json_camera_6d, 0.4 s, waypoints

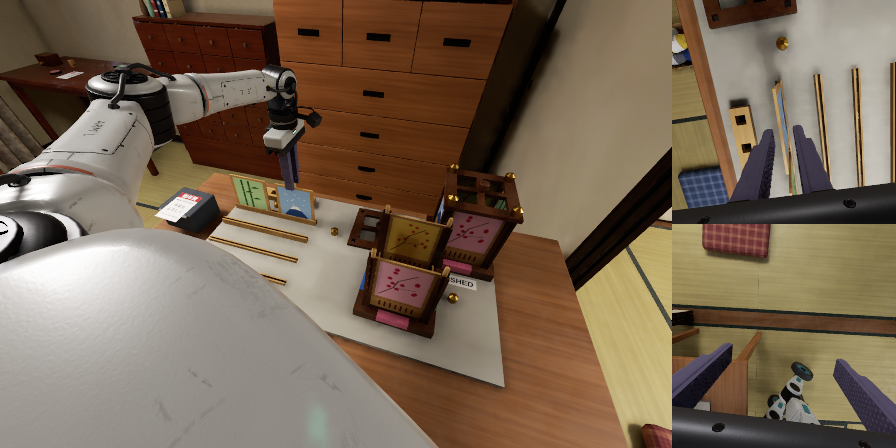R 632 274 -105, 0 71 70, -38 65 -66, 128. L -122 -117 773, 0 71 70, -31 67 -68, 24. Base. Head 46 45. Camera 622, 0 -71 -70
{"right": {"position": [0.632, 0.274, -0.105], "rotation": [0.924, 0.267, -0.272, -0.381, 0.650, -0.657], "gripper": 0.128}, "left": {"position": [-0.122, -0.117, 0.773], "rotation": [0.952, 0.213, -0.219, -0.306, 0.668, -0.679], "gripper": 0.024}, "base": [0.000, 0.000, 0.000], "head": [0.811, 0.780]}

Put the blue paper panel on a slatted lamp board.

{"right": {"position": [0.632, 0.274, -0.105], "rotation": [0.925, 0.263, -0.273, -0.379, 0.650, -0.658], "gripper": 0.128}, "left": {"position": [-0.121, -0.091, 0.799], "rotation": [0.952, 0.216, -0.216, -0.305, 0.674, -0.673], "gripper": 0.024}, "base": [0.000, 0.000, 0.000], "head": [0.808, 0.780]}
